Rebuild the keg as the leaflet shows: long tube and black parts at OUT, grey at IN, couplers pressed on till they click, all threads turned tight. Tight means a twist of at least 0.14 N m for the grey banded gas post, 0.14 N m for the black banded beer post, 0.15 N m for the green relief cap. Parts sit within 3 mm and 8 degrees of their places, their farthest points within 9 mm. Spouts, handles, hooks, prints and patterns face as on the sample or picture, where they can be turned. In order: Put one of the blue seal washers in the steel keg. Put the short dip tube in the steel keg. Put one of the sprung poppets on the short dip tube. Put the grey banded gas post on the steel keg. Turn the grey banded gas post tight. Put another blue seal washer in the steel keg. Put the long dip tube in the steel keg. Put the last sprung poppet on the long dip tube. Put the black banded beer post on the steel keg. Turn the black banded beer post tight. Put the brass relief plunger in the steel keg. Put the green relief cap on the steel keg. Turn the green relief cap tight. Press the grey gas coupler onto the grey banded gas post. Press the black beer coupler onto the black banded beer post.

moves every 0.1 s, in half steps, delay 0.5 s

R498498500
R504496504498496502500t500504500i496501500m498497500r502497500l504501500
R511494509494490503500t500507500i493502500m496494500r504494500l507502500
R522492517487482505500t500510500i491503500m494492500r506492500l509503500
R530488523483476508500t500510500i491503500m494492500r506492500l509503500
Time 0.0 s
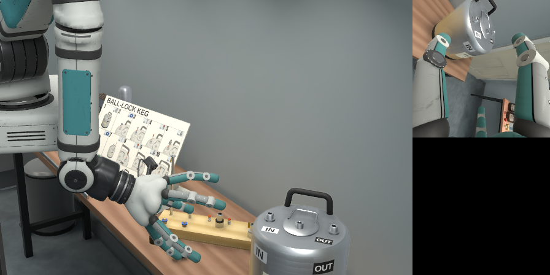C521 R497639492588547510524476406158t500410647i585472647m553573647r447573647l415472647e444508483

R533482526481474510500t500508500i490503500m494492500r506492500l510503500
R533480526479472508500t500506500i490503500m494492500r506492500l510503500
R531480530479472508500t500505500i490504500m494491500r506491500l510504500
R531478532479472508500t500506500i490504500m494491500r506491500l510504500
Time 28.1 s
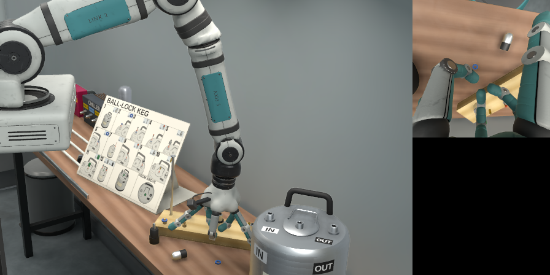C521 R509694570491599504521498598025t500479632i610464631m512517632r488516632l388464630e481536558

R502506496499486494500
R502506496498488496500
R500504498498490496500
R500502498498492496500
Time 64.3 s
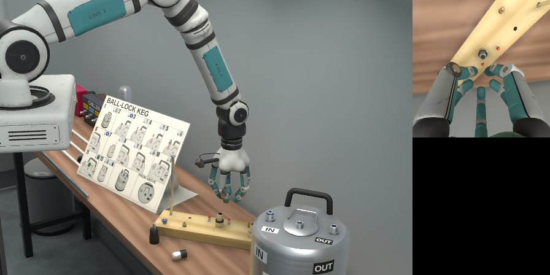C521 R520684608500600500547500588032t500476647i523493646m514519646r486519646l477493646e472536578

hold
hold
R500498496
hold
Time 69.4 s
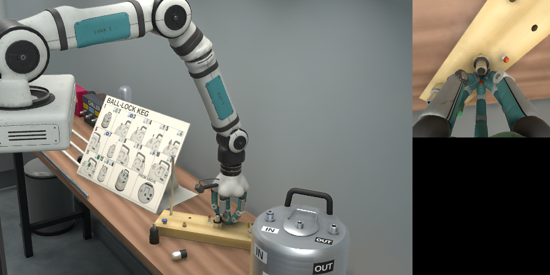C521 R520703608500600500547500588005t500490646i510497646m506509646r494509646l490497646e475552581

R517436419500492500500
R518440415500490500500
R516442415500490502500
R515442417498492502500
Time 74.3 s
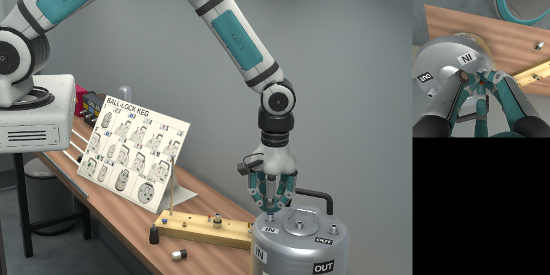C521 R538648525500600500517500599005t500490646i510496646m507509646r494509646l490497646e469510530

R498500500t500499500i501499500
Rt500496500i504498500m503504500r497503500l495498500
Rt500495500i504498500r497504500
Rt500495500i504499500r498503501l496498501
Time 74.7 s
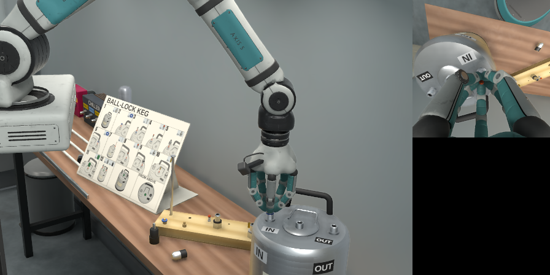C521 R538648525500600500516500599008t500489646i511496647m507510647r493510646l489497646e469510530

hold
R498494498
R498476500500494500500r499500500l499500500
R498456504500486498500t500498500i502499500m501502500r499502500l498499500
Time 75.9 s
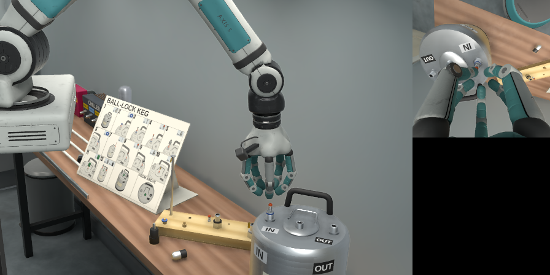C521 R536639532514599499501501600033t500475646i523493646m514520646r486520646l477493646e460500533

R479522564497478488500
R482526572495476508500
R489524563495480524500
R493520547494484532500
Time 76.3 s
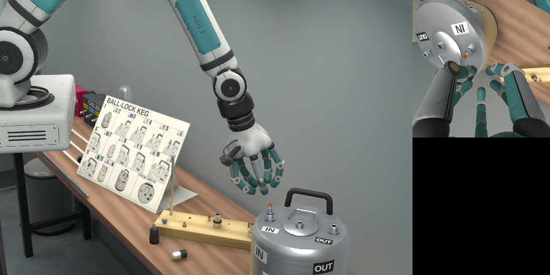C521 R533643541539592502489503599036t500474646i525492646m515521646r485521647l475492646e456497537

R493518542492486533500
R496518540492486533500
R498520536492486533500
R502524538492488531500
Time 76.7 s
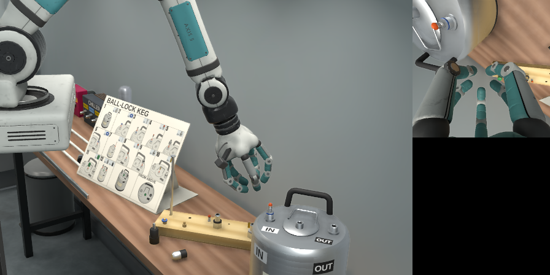C521 R529648556536593506473504596036t500474646i525492646m515521646r485521647l475492646e459500544

R504540553496492522500
R508556569499496510500
R514566574
R520570569
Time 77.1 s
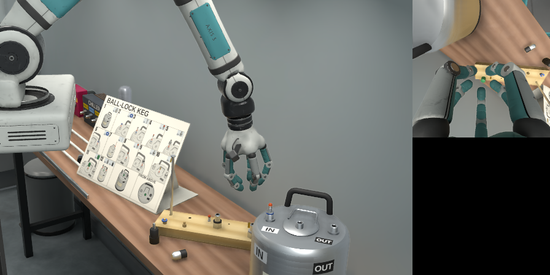C521 R528654566507600501461502592036t500474646i525492646m515521646r485521647l475492646e465507550

R522566557
R521556545
R517538530
R510522519
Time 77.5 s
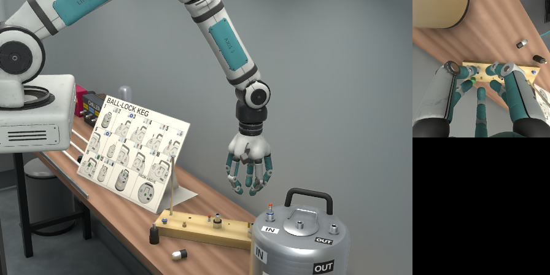C521 R530665579499600499458500591036t500474646i525492646m515521646r485521647l475492646e473520559

R503510508
hold
hold
hold
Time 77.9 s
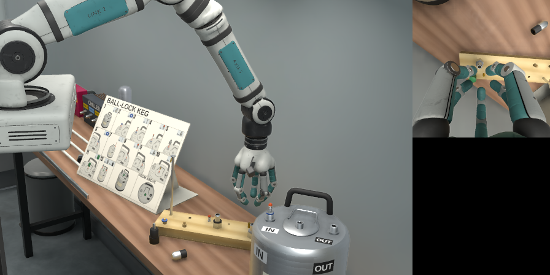C521 R535678590499600500458500591036t500474646i525492646m515521646r485521647l475492646e477534566

hold
hold
R500496496
hold
hold
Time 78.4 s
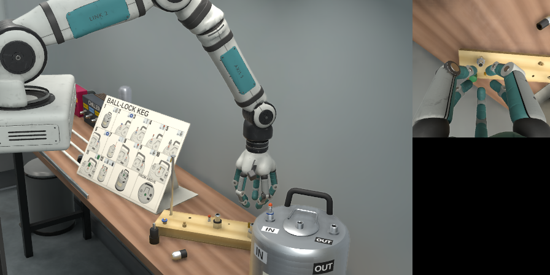C521 R535679591500600500458500591036t500474646i525492646m515521646r485521647l475492646e478536567

hold
R498516498
R498536498
R498554498
R498562498
R498560498
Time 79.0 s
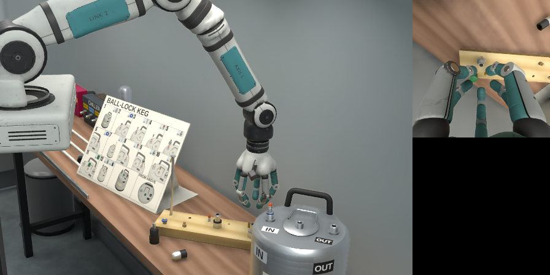C521 R535679591500600500458500591036t500474646i525492646m515521646r485521647l475492646e478536567

R498552498
R498544498
R498538498
R498530498
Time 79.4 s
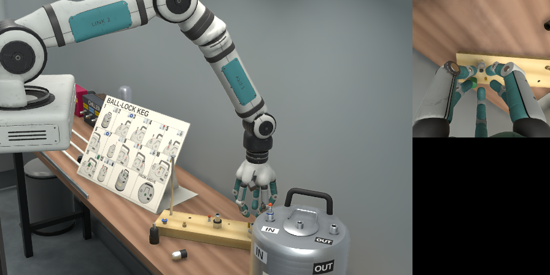C521 R535691591499600500458500591036t500474646i525492646m515521646r485521647l475492646e480545568

R498520498
R498508498
hold
hold
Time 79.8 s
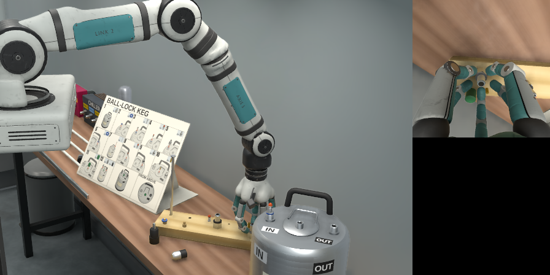C521 R535701591499600500458500591036t500474646i525492646m515521646r485521647l475492646e482555569

Rt500501500i499500500m500499500r501499500l501500500
Rt500505500i495501500m498496500r503496500l504501500
Rt500508500
Rt500504500i495501500m497496500r503496500l505501500
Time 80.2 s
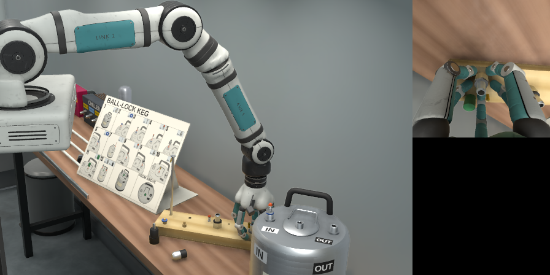C521 R535704591500600500458500591036t500474646i525492646m515521646r485521647l475492646e482557569

Rt500505500i495502500m497496500r503496500l505501500
Ri495502500m497496500r503496500l505502500
Rt500502499i497501498m498497498r502497498l503501498
Rt500509494i486504491m491488491r509488491l514505491
Rt500517490i477507484m485480484r515479484l523508484
Rt500520488i474509481m483477481r517477481l526509481
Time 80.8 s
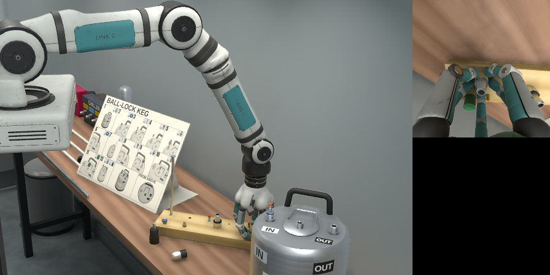C521 R535704591500600500458500591026t500480646i520493647m513517647r488517647l480493647e482557569

Rt500520488i474510481m483477481r517476480l527509481
Ri474510481m483477480
Rt500519487m483476480
R498494498r516475479
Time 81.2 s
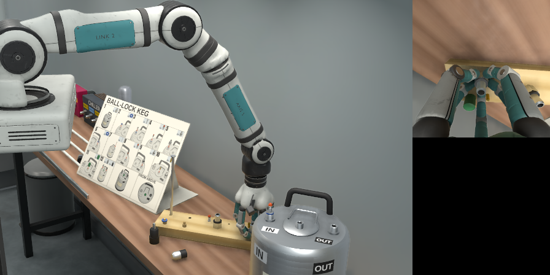C521 R535704591500600500458500591020t500482645i517494645m511515646r490515646l483494645e482557569

R498480498
R498462496500498500500
R497440490500490500500
R492422479500482500500
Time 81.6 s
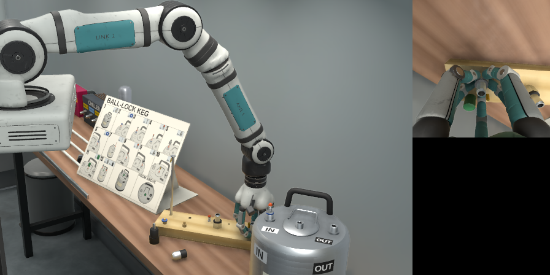C521 R535704591500600500458500591019t500484645i516494645m510515645r490515646l484494645e482557569

R485418458500476500500
R478420441500474500500
R477422435500476500500
R477422433500476500500t500519488i474511481l526510481
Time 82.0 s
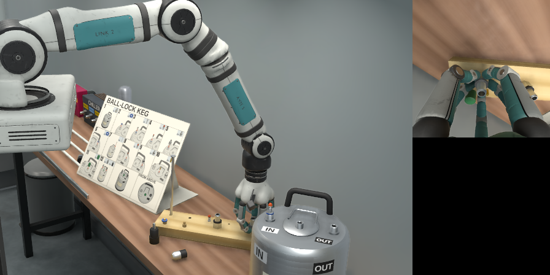C521 R535697590500600500455500589019t500484645i516494645m510515645r490515645l484494645e481550568

R480424431500476502500
R484424430500476502500
R488424428500474500500
R494426429498474500500
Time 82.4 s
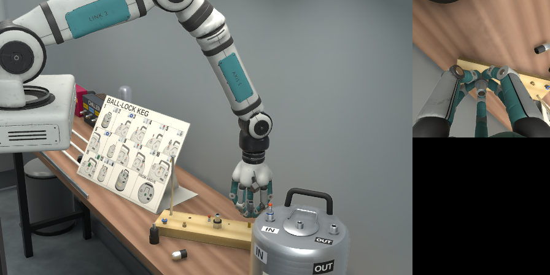C521 R531679579501600500439500579019t500484645i516494645m510515645r490515645l484494645e478531561

R500428426498476502500
R506430424500476502500
R513430423500476500500
R517432423500474500500
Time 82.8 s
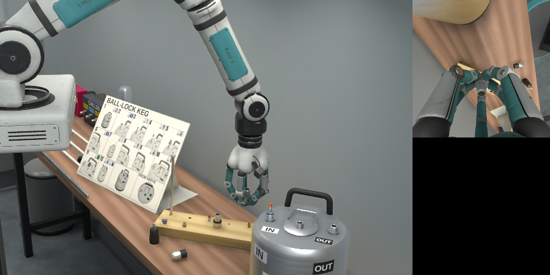C521 R528662564501600501425500566019t500484645i516495645m510515645r490515645l484494645e471515550

R523436422500474502500
R527440424498476500500i475511481m484475479r515474479
R526448432498480500500
R520458446500484500500l525511482
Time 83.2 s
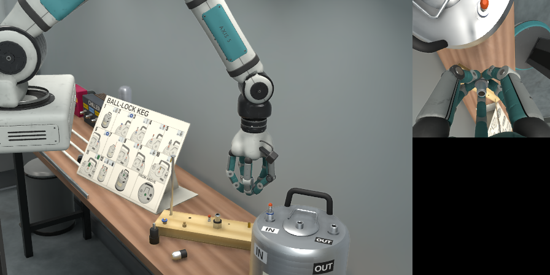C521 R530644545501600500412500548019t500484645i516495645m510515645r490515645l484494645e465505541

R514468461500488500500
R509478475500492500500
R503490488
hold
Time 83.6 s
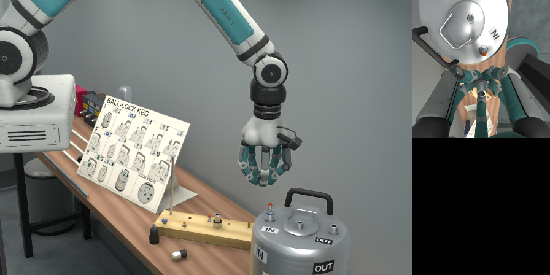C521 R535633531500600500406500534019t500484645i516495645m510515645r490515645l484494645e461501533

R498500500498500500500
R498498500
hold
hold
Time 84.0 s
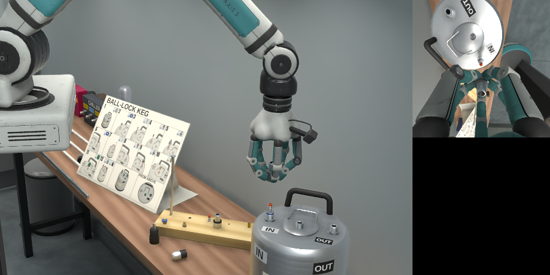C521 R538629525500600501404500528019t500484645i516495645m510515645r490515645l484494645e460500530

hold
hold
R498500500
hold
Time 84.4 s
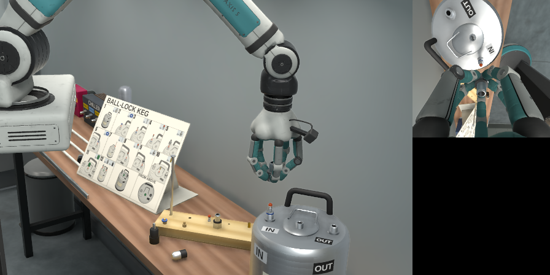C521 R538629525500600500404500528019t500484645i516495645m510515645r490515645l484494645e460500530

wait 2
R498516500
R498536500i476512482
R500552500
R500558500
R498550500
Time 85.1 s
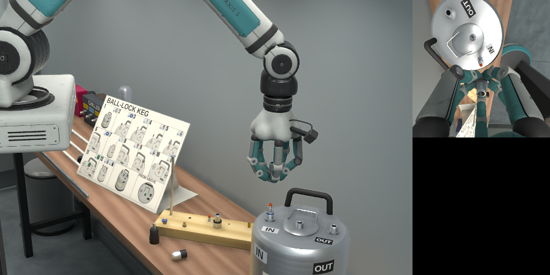C521 R538629525500600500404500528019t500484645i516495645m510515645r490515645l484494645e460500531

R496540500
R496532498
R498528498
R498522500
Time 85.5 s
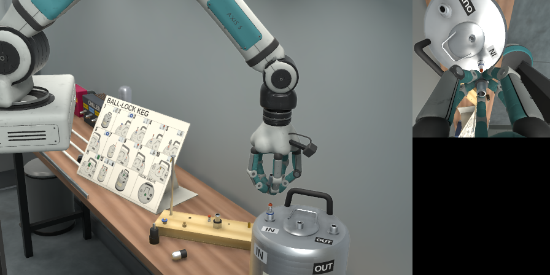C521 R538640526500600500404500528019t500484645i516495645m510515645r490515645l484494645e465506530

R498516500
R498510500
R498508498
Rm485474479r516474478l524512482
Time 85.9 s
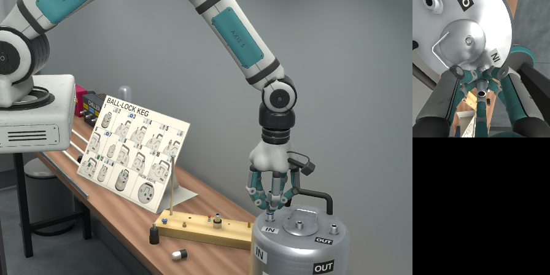C521 R538648525500600500404500528019t500484645i516495645m510515645r490515645l484494645e469510530

hold
hold
R498502500500544500500
R498502500500588500500
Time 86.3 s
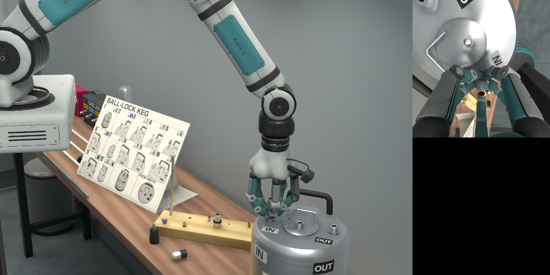C521 R538651525500600500404500528019t500484645i516495645m510515645r490515645l484494645e471512530

R498502500500602498500
R498502500500604498500
R498502500500606500500
R498502500500606500500
R498502500500604500500
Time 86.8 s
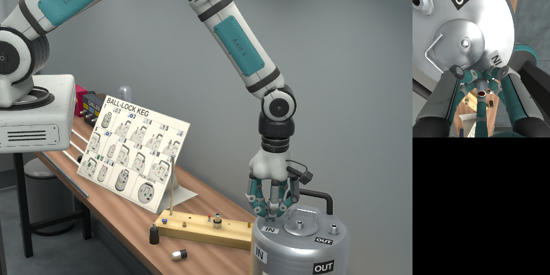C521 R538651525500600500413500549019t500484645i516495645m511514645r490515645l484495645e471512530

R498502500500604500500
R498502500500606500500
R500502500500606500500
R500502500500604500500m483475479r514473479l525510483
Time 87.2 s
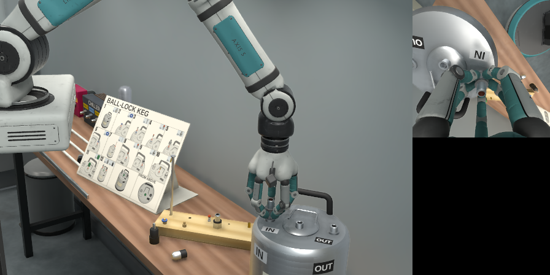C521 R538651525500600500483500599019t500484645i516494645m511514645r490515645l484495645e471512530

R500500500500604498500
R500502500500606498500
R500502500500606500500
R500502498500604500500
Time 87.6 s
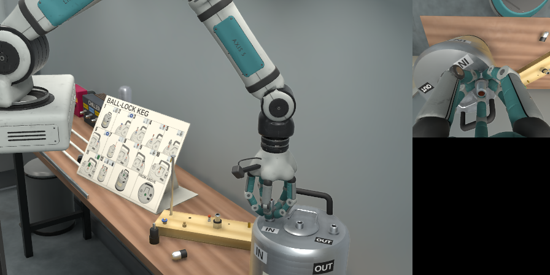C521 R538651525500600500551500586019t500484645i516494645m511514645r490515645l484495645e471512530

R500502498500604500500
R500500498500606500500
R500500498500606500500
R498502498500604498500
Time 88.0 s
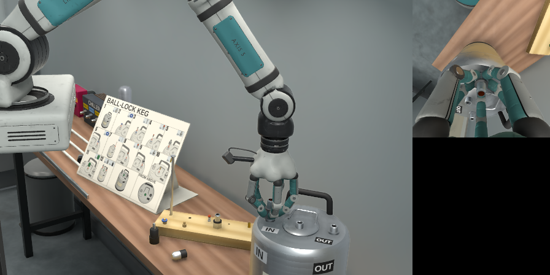C521 R538651526500600500597500524019t500483645i516494645m510514645r490514645l484494645e471512530

R498502498500604498500
R498500498500606500500
R498502498500606500500
R498502498500604500500i476513483m484475479r515474479l525512482
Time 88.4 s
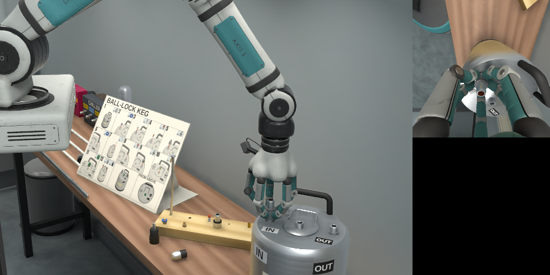C521 R538651526499600500585500447018t500483645i516494645m510514645r489514645l483494645e471512530

R498500498500604500500
R498502498500604500500
R498502498500604498500
R498502498500606498500
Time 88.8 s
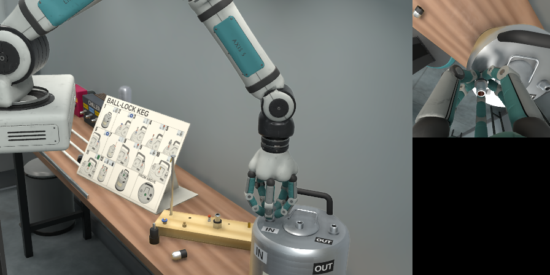C521 R538652526500600500512500401018t500483645i516495645m510514645r489514645l483494645e471512530

R498502498500606500500
R498502498500604500500i477510484m485476480r515475480l524511483
R498502500500576500500t500509495i489506493m492487492r508487492l512506493
R498500500t500499500i500501500m500499500r500499500l501500500
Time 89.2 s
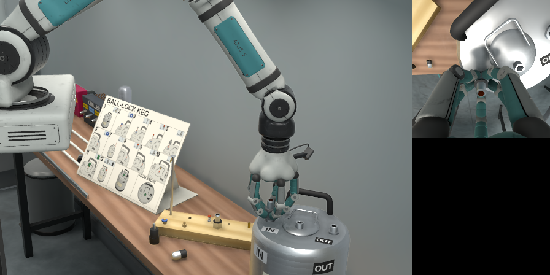C521 R538652526500600500437500422019t500483645i516495645m510514645r489514645l483494645e471512530

Ri501500500m500501500r499500500l499500500
R498502498500500500500
Rt500500499i500500499m500500499r499500499l500500499
Rt500499500i501500500m501500500l499499500
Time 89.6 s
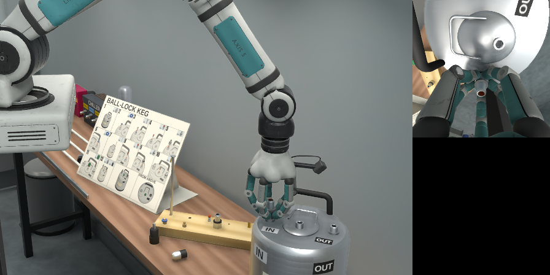C521 R538652526500600500402500478019t500483645i516495645m510514645r490514645l483494645e471512530

Rt500495500i505499500m503503500r497503500l495498500
Rt500492501i507498501m504505501r496505501l493498501
Rt500494501r496505501
Rr498503501l497500501
R498498500500472500500
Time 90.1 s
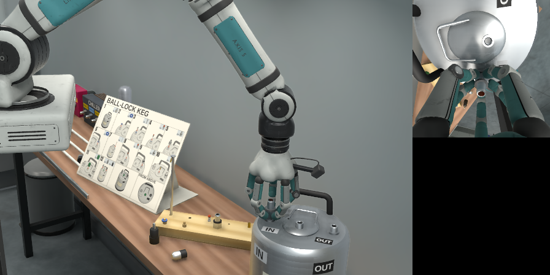C521 R538652525500600500401500485024t500481645i518494645m512516645r488517645l481493645e471512530

R498498500500430500500
R498498500500404500500
R498498500500398500500
R498498500500398500500
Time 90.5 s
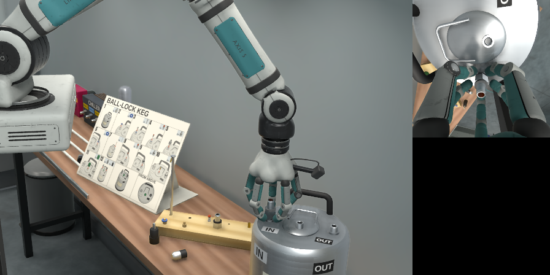C521 R538652525500600500401500485036t500474646i524492646m515521646r484521646l475492646e471512530

R498498498500398500500
R498498498502396500500
R498498498502396500500
R498498500500398500500
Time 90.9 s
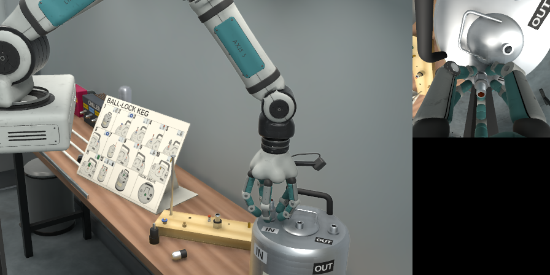C521 R538652526500600500431500428037t500474646i525492646m515521646r484522647l475492647e471512530

R498498500500398500500
R498498500500396500500t500501500i499500500m499499500r501498500l502500500
R498498498500396500500t500502499i496501498m497496498r503496498l505501498
R498498498500398500500t500500501i500500501m499499500r501499500l501500500
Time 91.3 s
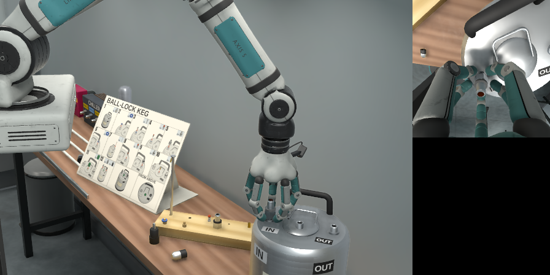C521 R538652525500600500503500400037t500474646i525492646m515521646r484522647l475492647e471512530

R498498500500398500500t500503499i496502498m497496498r503495498l505502498
R496498500500396500500t500508497i489504495m493490495r507490495l512504495
R498498500500396500500t500500501i501500501m501501501r499501501l499500501
R498498498500398500500l495498502
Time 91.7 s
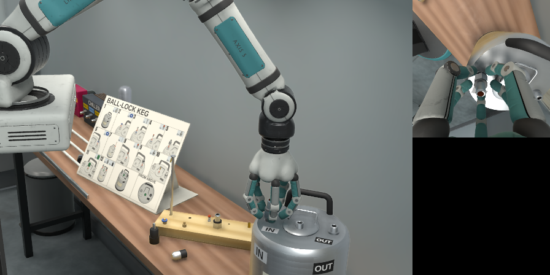C521 R538652526500600500580500440033t500475646i523492645m514519646r486519646l477493646e471512530

R498498500500398500500t500495502i506498503m504506503r496506503l493498503
R498498500500396500500t500498500i503499501m502503501r498503501l496499501
R498498500500396500500i501499500m501501500r500501500l499500500
R498498498500398500500
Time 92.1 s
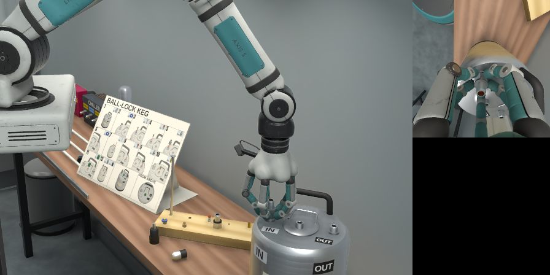C521 R538652526500600500600500505023t500479645i519494644m511516644r488515644l482494644e471512530

R498498498500398500500
R498498500500398500500
R498498500500396500500
R498498500500396500500
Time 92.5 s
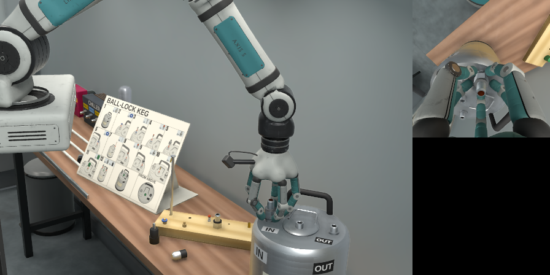C521 R538652526500600500559500581034t500475646i524492647m515520647r485520647l476492647e471512530

R498498498500398500500
R498498498500398500500
R498498500500412500500t500502500i498501500m498498500r502497500l502501500
R498500500500452500500t500505500i495502500m497496500r503496500l504501500
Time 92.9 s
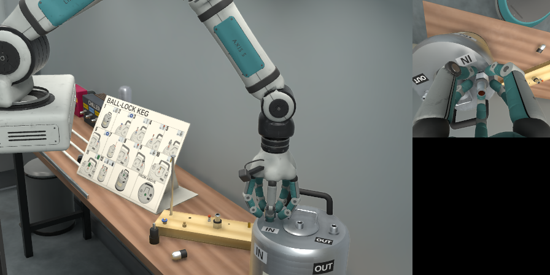C521 R538652526500600500494500600034t500475646i524492647m515520646r485520647l476492646e471512530

R498500500500486500500r503496500l504501500
R498498498t500505500i495502500m497496500r503495500l504501500
R498498498500516500500t500505500i495502500m497496500r503496500l504502500
R498498498500558498500t500501500i498500499m499499499r501498499l501500500
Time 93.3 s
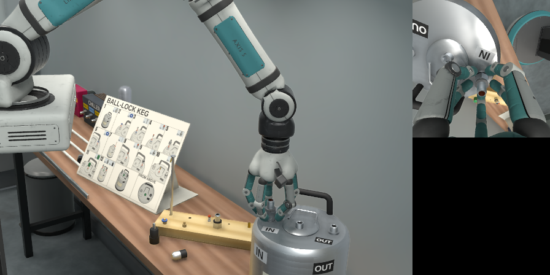C521 R538652526500600500425500566032t500476646i523492647m514520647r486519647l477493646e471512530

R498498500500592498500t500507496i488504493m493490493r508489492l511504494
R498498500500602500500t500515490i478508485m486481485r514480484l521507486
R498498500500602500500t500518488i475509482m484479482r516477481l524508483
R498496500500604500500t500519488i473510481m483477481r517475480l525509482
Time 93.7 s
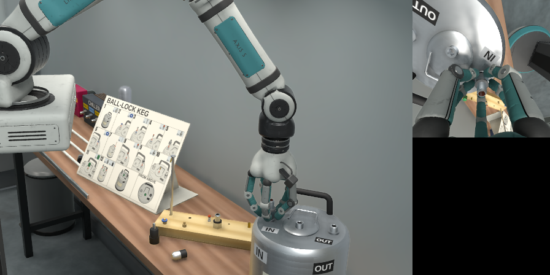C521 R538652526500600500426500568023t500481647i519494647m512516647r489516648l481494647e471512530

R498496500500604500500t500519488i473511480m483477481r517475479l526509482
R498496500500604500500
R498496500500604500500r516475479l525509481
R498496500500604500500
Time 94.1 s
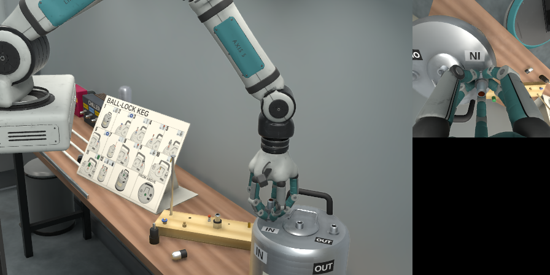C521 R538652525500600500491500600019t500483645i517493645m511514645r490515646l484494645e471512530

R498496500500604500500
R498496500500602498500
R498496500500602498500
R500496500500604500500
